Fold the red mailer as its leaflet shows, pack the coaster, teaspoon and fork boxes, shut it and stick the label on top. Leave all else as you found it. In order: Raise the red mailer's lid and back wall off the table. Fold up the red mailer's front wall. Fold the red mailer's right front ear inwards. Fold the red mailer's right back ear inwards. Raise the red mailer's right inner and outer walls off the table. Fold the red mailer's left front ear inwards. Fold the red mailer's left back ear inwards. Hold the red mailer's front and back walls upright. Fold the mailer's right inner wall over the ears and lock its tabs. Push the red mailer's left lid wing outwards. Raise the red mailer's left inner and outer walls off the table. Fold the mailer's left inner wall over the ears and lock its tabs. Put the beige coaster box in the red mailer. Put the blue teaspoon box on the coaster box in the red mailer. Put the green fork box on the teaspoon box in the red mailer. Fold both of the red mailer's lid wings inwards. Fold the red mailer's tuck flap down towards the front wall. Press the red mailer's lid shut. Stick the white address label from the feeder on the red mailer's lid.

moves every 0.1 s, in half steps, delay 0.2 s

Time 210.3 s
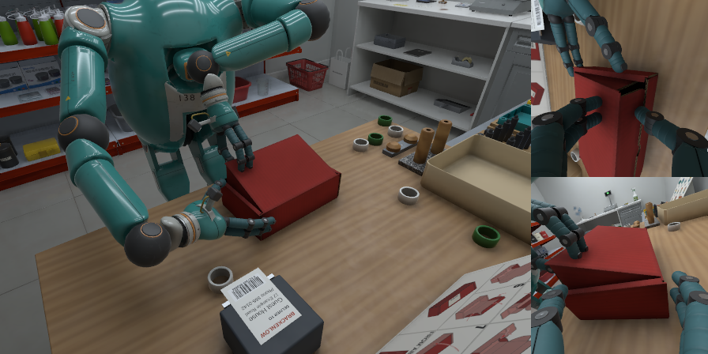C535 R486615389560526576571527435126t500425646i512574647m488574647e406578401 L484605415532586459447552567040t500528645i512471646m488470646e528537474

L490520513517500511500t500502501i500501500m500501500
L492522510510500506500t500502501i500500499m500501500
L492522508t500503501i500499500m500499500
L496520505t500503500
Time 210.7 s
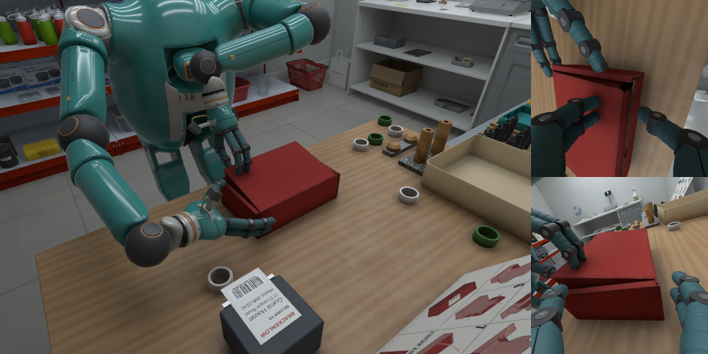C535 R486615390560526576571527435126t500425646i512574647m488574647e406578401 L481609418524592470443538573047t500531645i512467647m488467647e529540474

L499518502i500499500m500500499
L500516500
L500512500
L500508500m500501500
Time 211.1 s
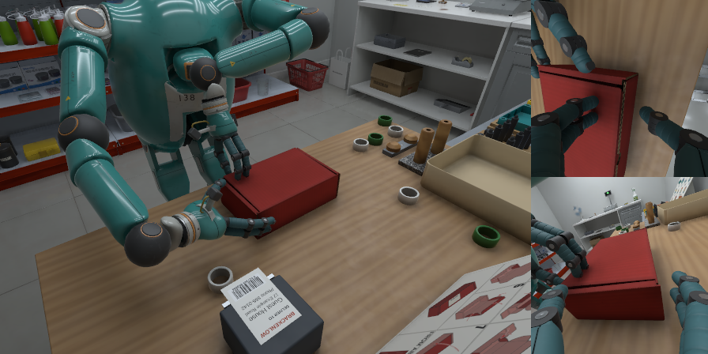C535 R486615390560526576571527435126t500425646i512574647m488574647e406578401 L481612419524592470443538573052t500534645i512466646m488465646e528543474

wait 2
Lm500502500
hold
R499500497497500501500t500502500i500499500m500499500 L501496498
R489498491494498504500t500506502i500496502m500496502 L501474498i500501500
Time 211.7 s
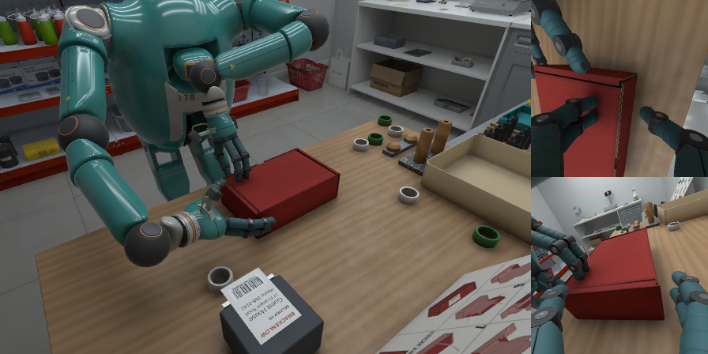C535 R486615390560526576571527435126t500425646i512574647m488574647e406578401 L481614419524592470443538573052t500535645i512465646m488465646e528544474

R478496484490498509500t500504500i500496500m500497500 L504452500501500503500m500500501e507466503
R474496485489500511500t500503499i500496499m500497499 L514452504503500503500m500500501
R473496487487500510500t500502499m500498499 L526462504505500504500
R476488490486502507500t500503499i500497499m500497499 L533476505507500505500t500496499i500503500m500504499
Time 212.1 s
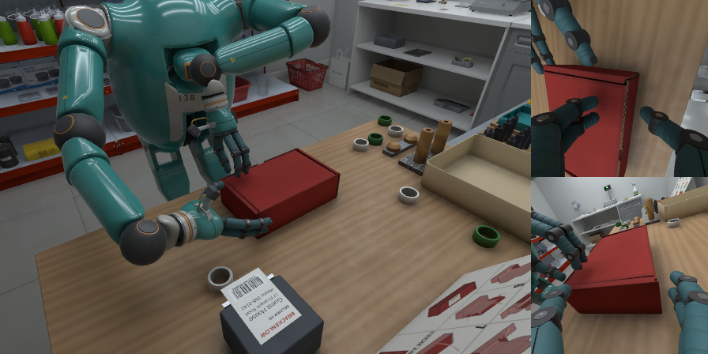C535 R484614388558531575570526434124t500429647i512571648m488571648e404577400 L481609419523593471443537573051t500535645i512466646m488466646e529540475

R477482493483504504500t500503500i500495500m500496500 L533486505507500505500t500497500m500503499
R474478496481506503500t500503500m500496500e431480489 L533492505507500505500t500496500m500504499
R472474499480506502500t500503500i500494500m500496500e427476489 L533494505507500505500t500492499i500506499m500507499
R472472504478508500500t500503500i500496500m500496500e427478494 L534494506507500503500t500498500i500502500m500501500
